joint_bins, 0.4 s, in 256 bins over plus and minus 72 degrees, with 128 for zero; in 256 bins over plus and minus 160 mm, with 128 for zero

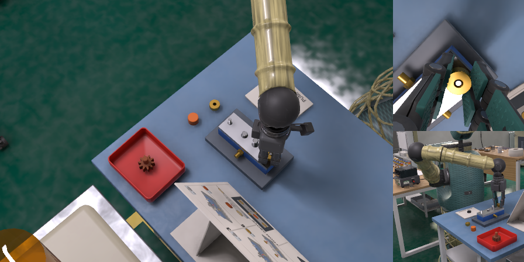R joints 126 19 67 101 -57 -75 108, 667 79 84, 0 0 -100, 61 80 0, 23. Torso joints 433. Camera 999 560 1360, -13 -43 -89, -93 38 -4

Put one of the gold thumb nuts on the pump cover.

130 127 125 128 130 130 145 84 128
